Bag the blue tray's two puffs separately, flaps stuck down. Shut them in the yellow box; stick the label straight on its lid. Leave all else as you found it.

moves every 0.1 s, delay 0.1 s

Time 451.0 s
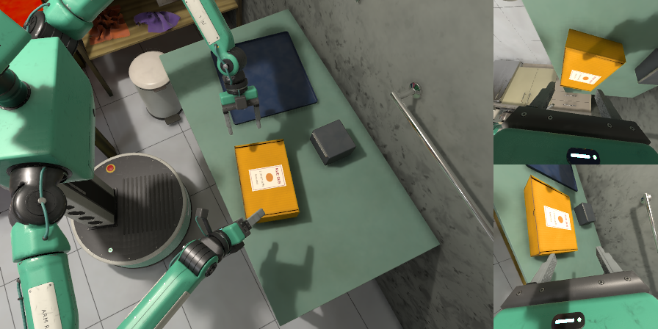C569 R504744303559553560561421510080e409707201 L498751372516576438597500525081e439654464

hold
hold
hold
hold
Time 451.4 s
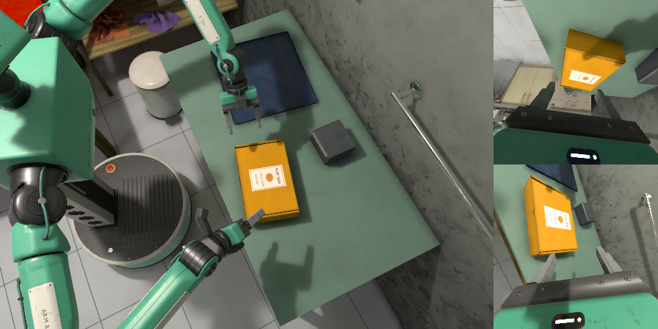C569 R504744303559553560561421510080e409707201 L498751372516576438597500525081e439654464

hold
hold
hold
hold
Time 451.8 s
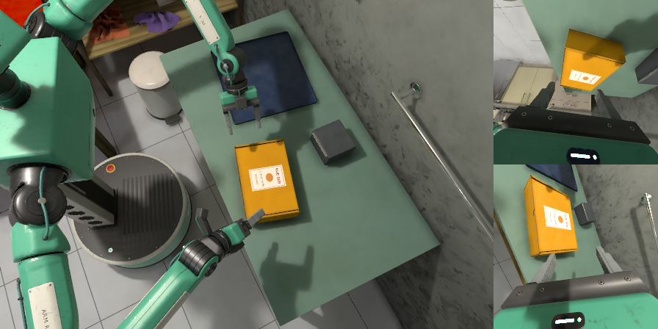C569 R504744303559553560561421510080e409707201 L498751372516576438597500525081e439654464

done
